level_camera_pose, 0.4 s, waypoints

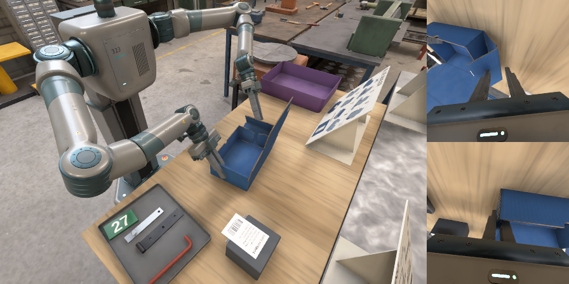R 37 655 496, 50 81 -31, 53 0 85, 9. L 205 608 775, 25 69 -68, 44 55 71, 39. Base. Camera 694, 0 70 71, 100 1 0
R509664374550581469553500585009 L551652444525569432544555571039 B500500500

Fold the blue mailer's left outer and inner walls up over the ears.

R509664374550581469553500585004 L546653435521563425540564565091
